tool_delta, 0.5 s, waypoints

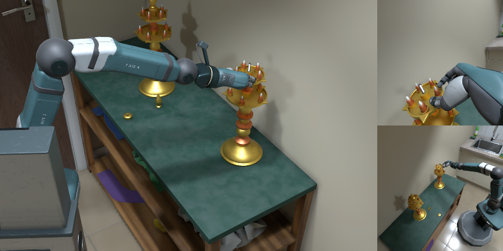R 177 900 1291, 41 52 75, 88 0 -48, 17, tips 16 24 124, 16 69 125, 7 43 71. Base. Camera 1253, 0 65 76, 100 0 0

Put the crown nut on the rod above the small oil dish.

R505471470503494496501t500499500i500501500m500501503 B500500500
